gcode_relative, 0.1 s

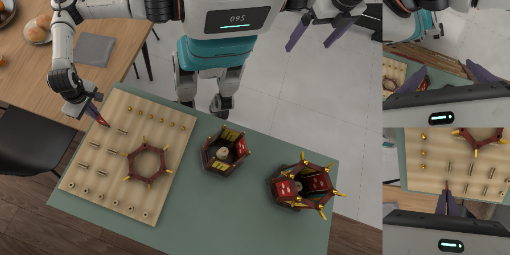R 292 -539 945, 0 0 -100, 87 -49 0, 4. L 241 236 1183, 0 0 -100, 0 100 0, 128. Base. Camera 674 -260 1772, -32 10 -94, 16 99 5

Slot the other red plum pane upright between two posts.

T1 G91 G1 X0.0 Y0.0 Z0.0 A0.0 B0.0 C0.0 S0.0
